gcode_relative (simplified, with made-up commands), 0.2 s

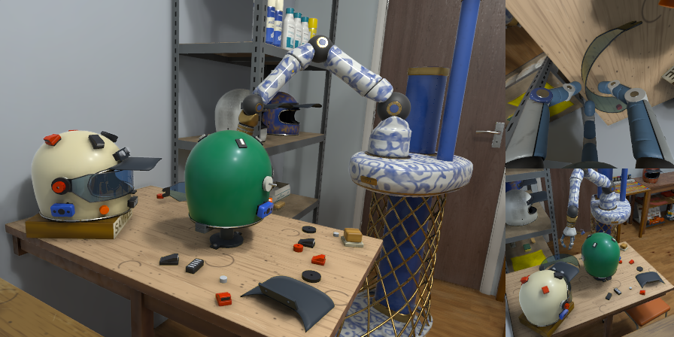R 505 -341 144, 18 -18 -97, 78 -58 25, 30, tips 0 -23 147, 20 11 147, -20 11 147. Base. Camera 1253 650 429, -63 -74 -21, -77 64 5

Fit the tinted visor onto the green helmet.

G91 G1 X5.7 Y-1.3 Z-15.1 A2.1 B0.7 C5.2 S30.2
